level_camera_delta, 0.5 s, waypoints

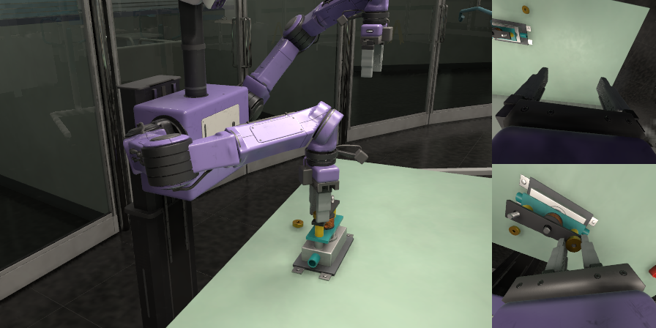R 154 476 961, 0 100 0, 22 0 -97, 29. L 342 215 1314, 0 100 0, 47 0 88, 94. Base. Camera 609, -1 35 94, 100 3 0

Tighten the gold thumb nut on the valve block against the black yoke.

R501500500500655500494 L501500500 B500500500
